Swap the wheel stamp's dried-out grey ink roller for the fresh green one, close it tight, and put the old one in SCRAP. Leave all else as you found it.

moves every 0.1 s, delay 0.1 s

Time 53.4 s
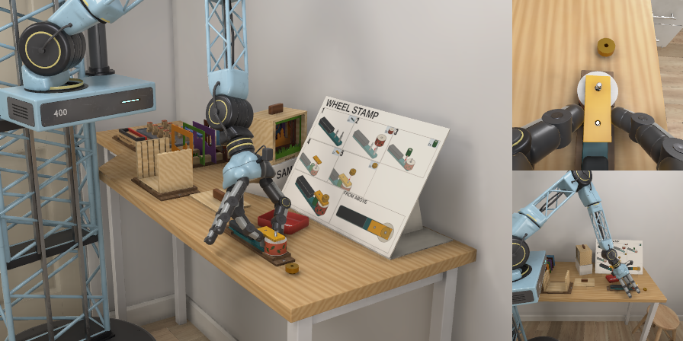C517 R505640590530579446415497448026t500475676i530625657m500524678r470621660e470482675

Rt500505498i500493506m500486495r500496503
R500495500t500506498i500492506m500488496r500493505
R500489500t500508497i500492506m500488496r500493505
R499484501t500507498i500492506r500496503
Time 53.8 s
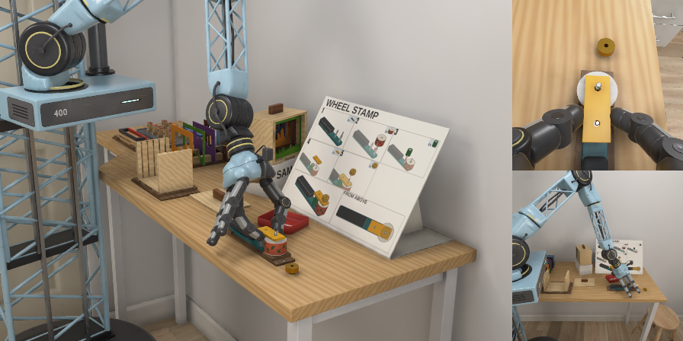C517 R505639590530579446415497448023t500475676i530617663m500521678r470611668e468480675

R496483505i500492505
R488488518i500492505r500501499e493489519
R480495533i500492505e495491527
R472503544499500500500i500492505
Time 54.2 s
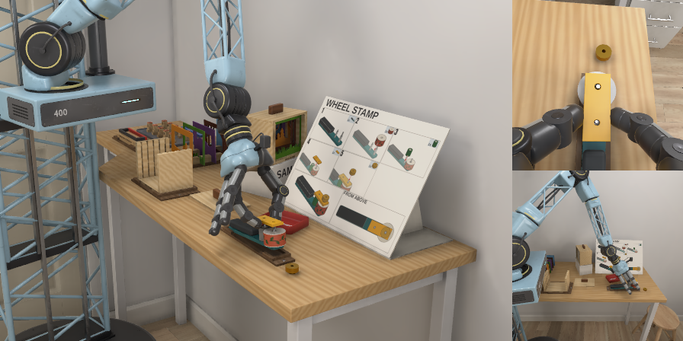C517 R501633595530579446415497448016t500477675i530607669m500516676r470607671e465475682

R471508544t500505499i500492505m500495499r500502498
R479517531t500497502i500516489m500509504r500518487
R490519514i500521486
R497513503t500496502i500520486
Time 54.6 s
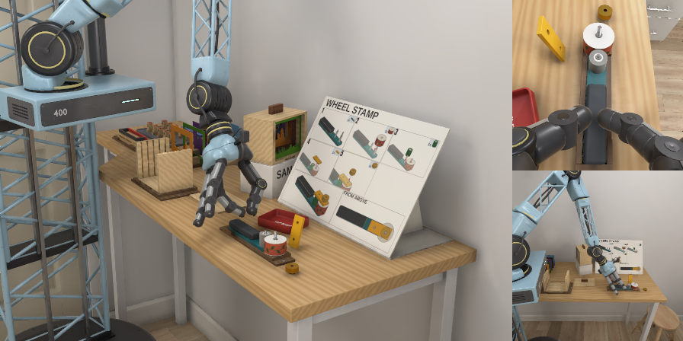C517 R491638611530578446415496448010t500480675i530609669m500514676r470610669e467477689

Ri500510492r500507494
Rr500505496
R501499501r500505496
hold
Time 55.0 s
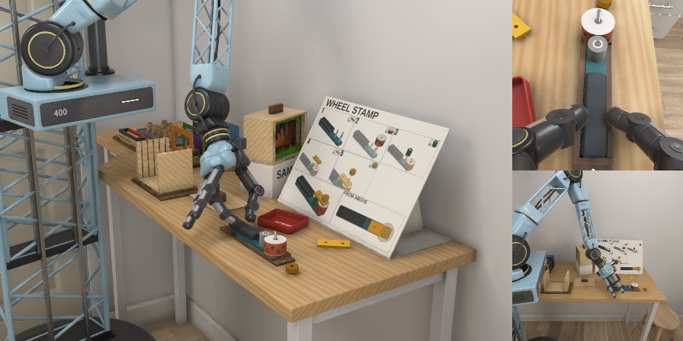C517 R491640611530578446415496448018t500478676i530624658m500519678r470620661e468478689

Rr500504496
Rm500501500r500502498 B500500500
R500494499t500496500m500504500
R501485498t500493500m500508500
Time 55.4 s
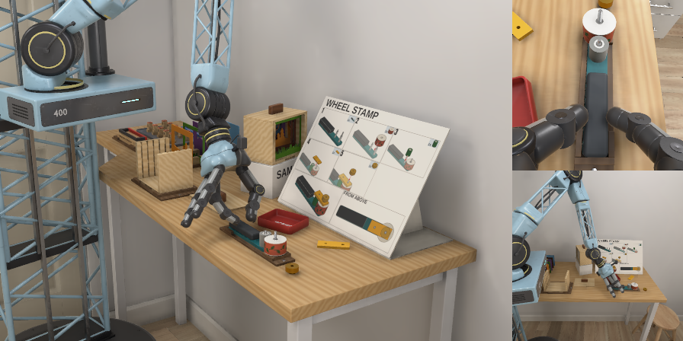C517 R491640611530579446415496448019t500478676i530624657m500520678r470624657e467477689

R507483489t500492500m500509500
R516489475t500494500m500506500
R522495466
R522498464
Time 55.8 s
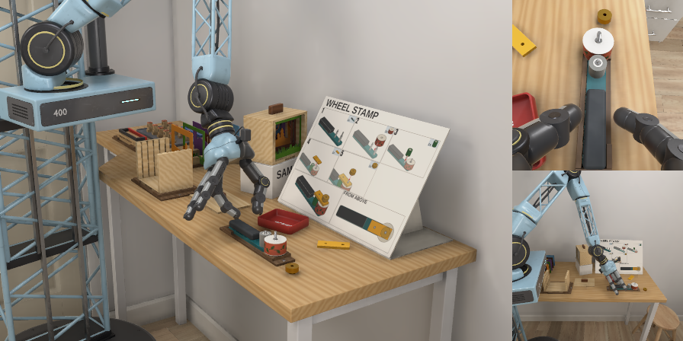C517 R496634604530578446415496448035t500470676i530624657m500528678r470625657e465474685

R519498471e504506482
R514499479e503505487
R508500488e502503492
Re501501497
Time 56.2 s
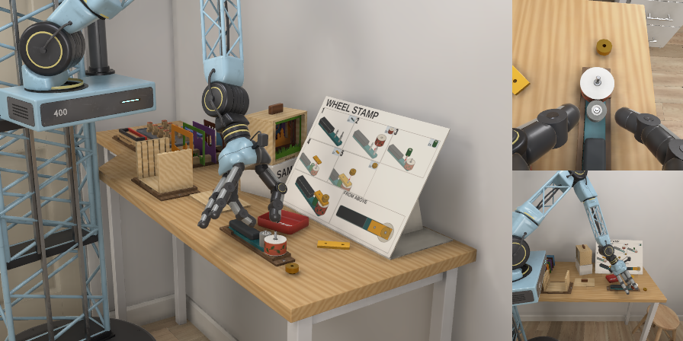C517 R503634592529579446415496448036t500469676i530624657m500529678r470625657e466476678

hold
hold
hold
hold
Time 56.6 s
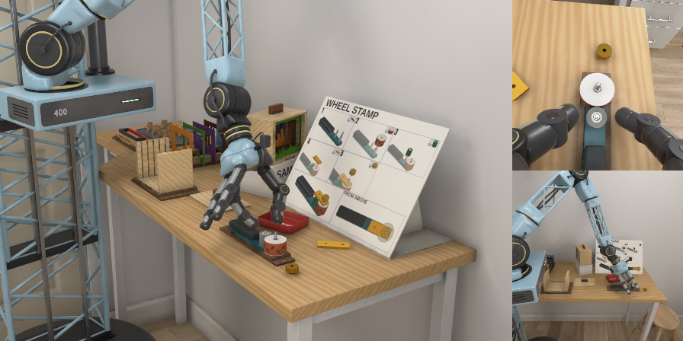C517 R504634592530578446415496448036t500469676i530624657m500529678r470625657e466476678

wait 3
R500507499
R501514499501501499500
R501517498
R500515499500500500500t500502500m500498500
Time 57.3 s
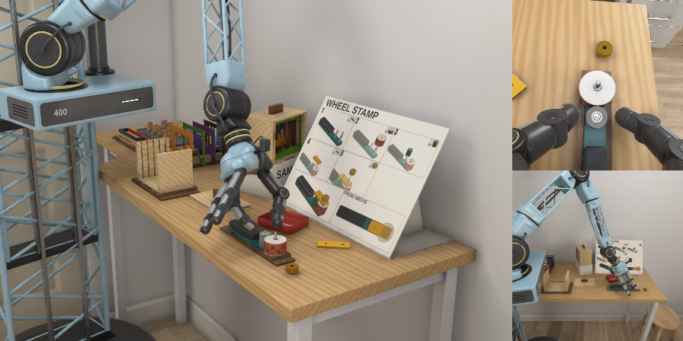C517 R504637591530579446414497449036t500469676i530624657m500529678r470625657e468480675

R500512500t500505500m500495500
R500508500t500505500
Rt500505500m500495500
R500501500t500505500m500495500
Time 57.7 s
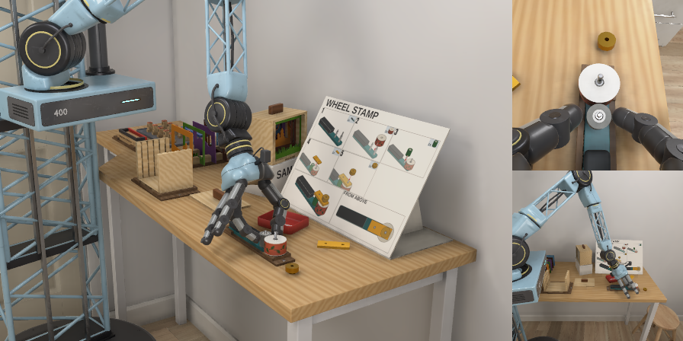C517 R504642591530579446414497449028t500473676i530624657m500525678r470625657e470483674

Rt500503499i500499500m500495499r500499501
R500500500t500506498i500497503m500491497r500494505
Rt500507497i500493506m500488495r500493506
Ri500492506m500489496r500492506
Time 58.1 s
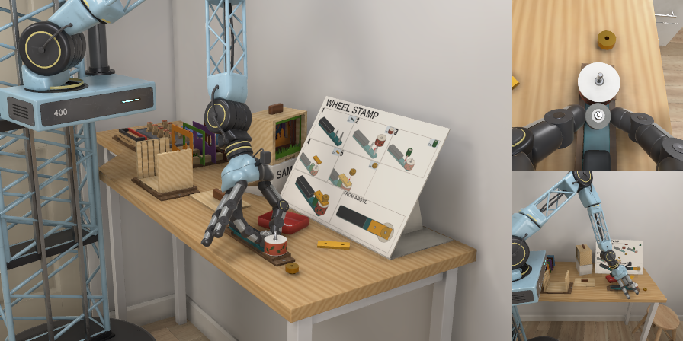C517 R504642591530579446414497449022t500476676i530623659m500521678r470622660e471483674

R500498500t500507498i500492506m500489497r500492506
R500492500i500492506r500492506
R500485500i500492505r500492505e493489507
R499480500i500492505m500489496r500492505e490486509
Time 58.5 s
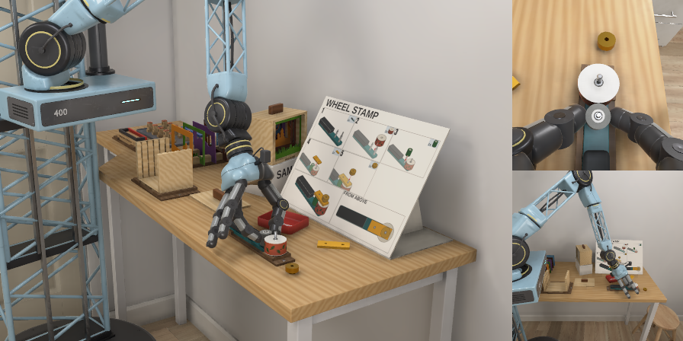C517 R504640591530579446414497449021t500477675i530613667m500521678r470612667e469480676

R500478501500499500500i500492505r500492505
R501479504501493503500i500492505r500492505
R502482508502487505500i500492505r500492505
R503489512503482506500
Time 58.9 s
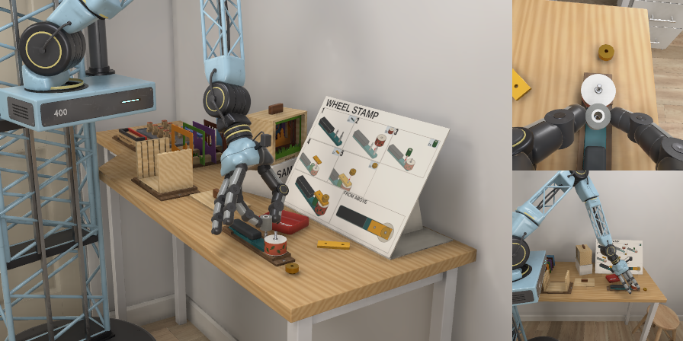C517 R504631593532580449418495442021t500477675i530602673m500521678r470602673e461472675

R505495515504478506500
R506497516504476505500e472483460
R505498516504476504500e474487463
R505498516504477503500e476490465
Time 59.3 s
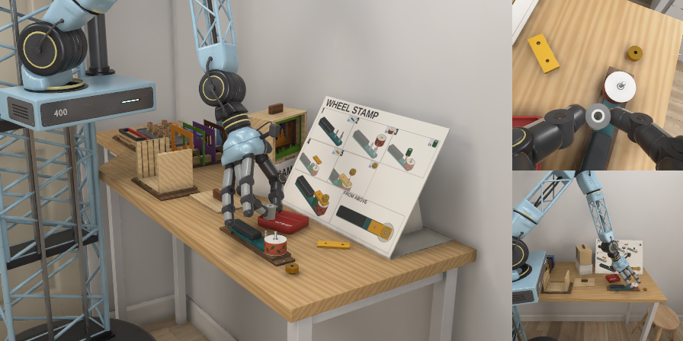C517 R507629600539585464442492419021t500477675i530598675m500521678r470598675e451465662

R505498515503477502500e477492465
R505498514503477501500e479494467
R505499515503478500500e480497468
R505500517502476498500e479500464
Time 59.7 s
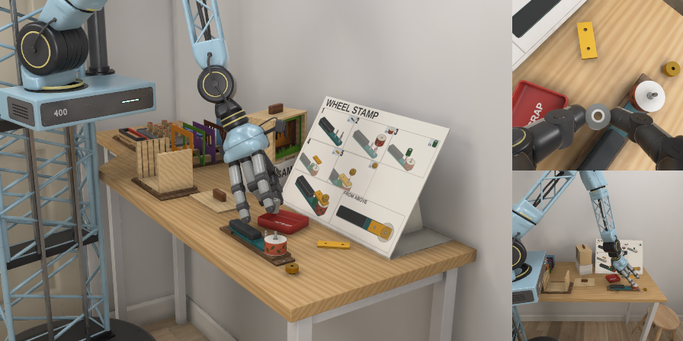C517 R509628607545587481472493404021t500477675i530598676m500521678r470598675e443462651

R506502521502472496500e478503458
R507505525502471494500e484508460
R508512529503474492500e498515469
R507517530504480491500
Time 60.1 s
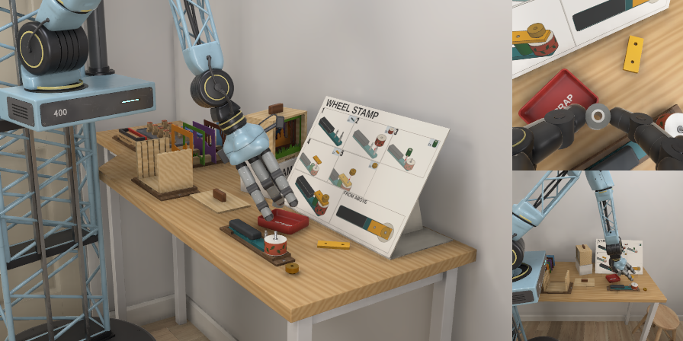C517 R512629617554584501511494401021t500477675i530598676m500521678r470598675e438465637

R505519525504488493500
R502515516503495495500
R500508508
hold
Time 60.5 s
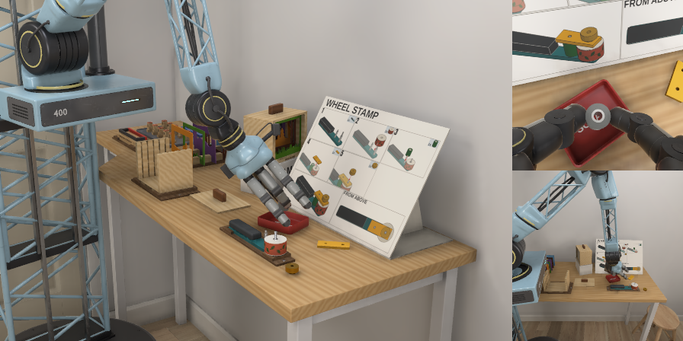C517 R514636626560579513526496404021t500477675i530598676m500521678r470598675e443471633

hold
R500500500
R500503500
R499511500
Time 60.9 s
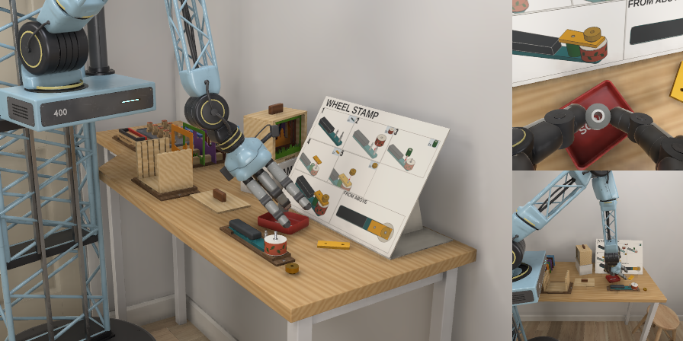C517 R514636626561578513526496403021t500477675i530598676m500521678r470598675e443472633

R499517500
R500518500
R500516500
R500511500
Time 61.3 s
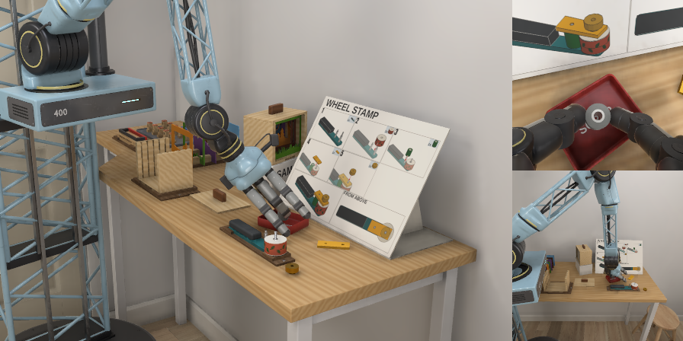C517 R514643626561578514526497404021t500477675i530598676m500521678r470598675e448478631

R500507500t500504499m500493498
Rt500501500m500499500
Rt500499500m500501500
hold
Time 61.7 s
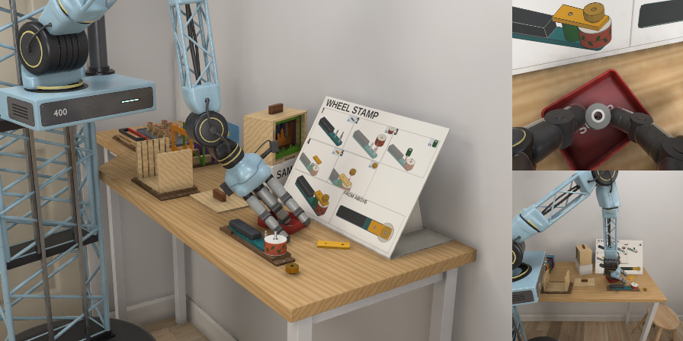C517 R514645626561578513526496404022t500476676i530598676m500522678r470598675e449479630

Rt500499500m500501500
Rt500499500m500501500
Rt500496500m500504500
hold
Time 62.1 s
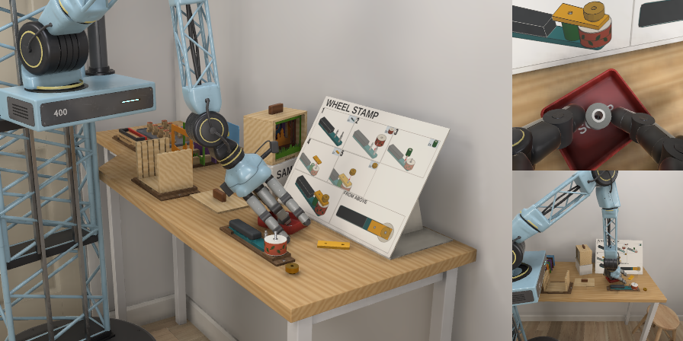C517 R514645626561578513526496404026t500474676i530598676m500524678r470598675e449479631

Rt500498500m500502500
hold
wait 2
R500492500t500499500i500505497m500501500r500505497
R500482500t500498500i500514491m500502500r500512493
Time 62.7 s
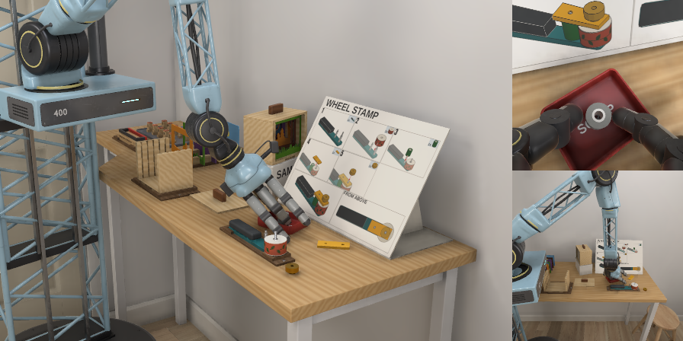C517 R514644626561579513526496404031t500472676i530599675m500526678r470599675e448478631

R500471503i500519487r500517489e482477509
R501464508i500518487r500516489e479471516
R503456519499500501500t500499500i500513490r500514490e476463528
R505450530497501502500i500508494r500510492e472458537
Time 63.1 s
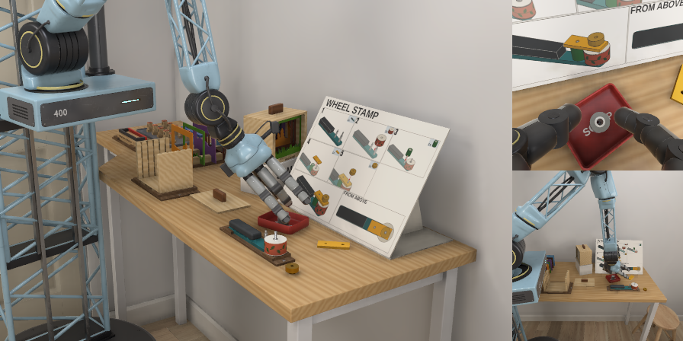C517 R514629630560579513526496403034t500470676i530619661m500528678r470618663e440465638

R506447536496502502500i500505496e463458533
R506446537496502502500r500503497e457462527
R504446538496501502500
R504447541496501501500r500501499
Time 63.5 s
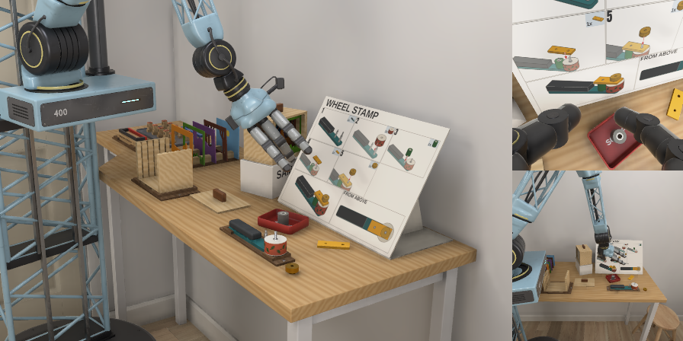C517 R516606646558581506523490403034t500470676i530624657m500528678r470624658e423448654

R504450544497500500500
R503452545497499500500
R500457545497499500500
R499462550497498500500
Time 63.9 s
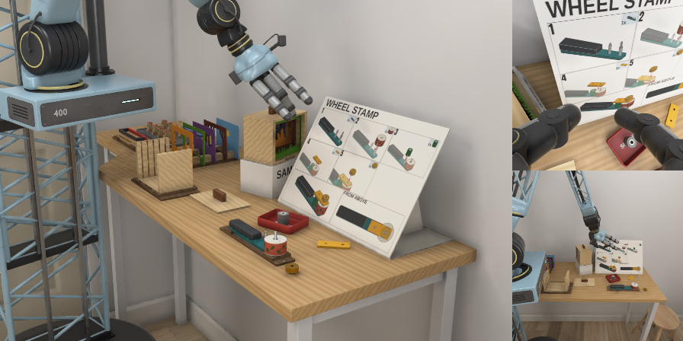C517 R517585665559581501522485404034t500470676i530624657m500528678r470624657e406438670

R498467552498499502500
R496471552499500503500
R495475553499500504500
R495477556499500505500e486496511
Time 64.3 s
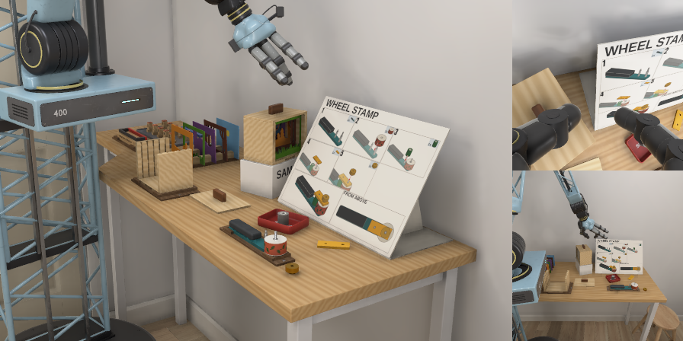C517 R515571688556583498523483404034t500470676i530624657m500528678r470624657e395434679

R495477556501500507500e490497508
R494476553503501508500e494498506
R494477550505501509500e498499503
R496480544507500509500
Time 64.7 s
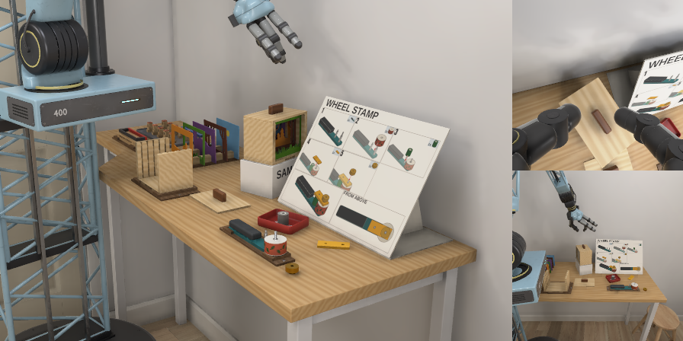C517 R512561711546589499523487403035t500470676i530624657m500528678r470624657e391432683

R498484534507500508500
R499487524505500505500
R500492514503499503500
R500497505
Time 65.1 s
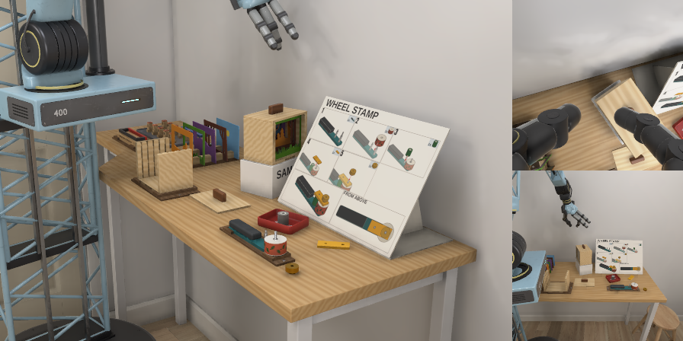C517 R511555723539592505524496403035t500470676i530624657m500528678r470624657e392433683

hold
hold
R494498498501494500500
R488495496501487501500
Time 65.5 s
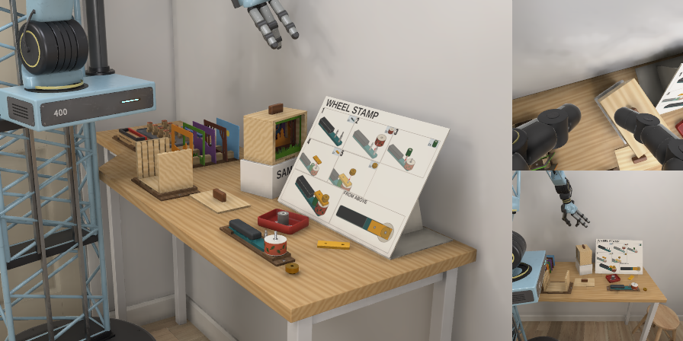C517 R510555722538592508527497404035t500470676i530624657m500528678r470624657e390432683

R485493495500485500500e479497514
R487494496500486500500e480497519
R488495497501486500500
R487495497501485500500
